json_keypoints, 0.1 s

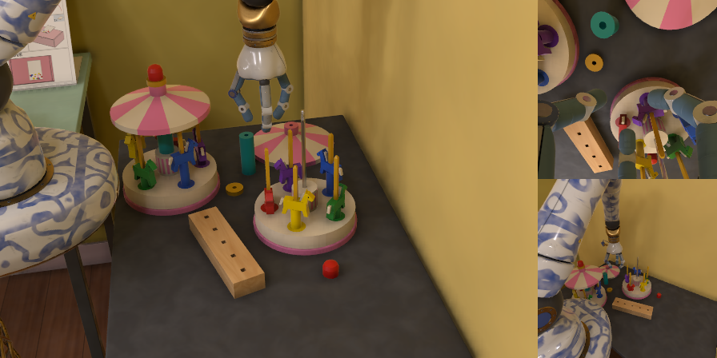R 503 166 165, -1 -1 -100, 84 -54 0, 45, tips 0 -31 147, 27 15 146, -26 15 146. Base. Camera 339 -945 759, 12 83 -55, 98 -18 -4
{"arm": {"points": [503.9, 166.5, 285.4, 475.8, 183.3, 165.4, 530.8, 147.9, 165.4], "thumb": [0.0, -31.1, 146.7], "index": [26.6, 15.4, 146.3], "middle": [-26.3, 15.2, 146.3]}, "base": [0.0, 0.0, 0.000]}

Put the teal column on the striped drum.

{"arm": {"points": [492.8, 203.7, 258.9, 466.3, 223.1, 139.0, 519.8, 184.9, 138.9], "thumb": [0.0, -30.8, 146.5], "index": [26.8, 15.6, 146.3], "middle": [-26.5, 15.3, 146.2]}, "base": [-0.1, 0.0, 0.000]}
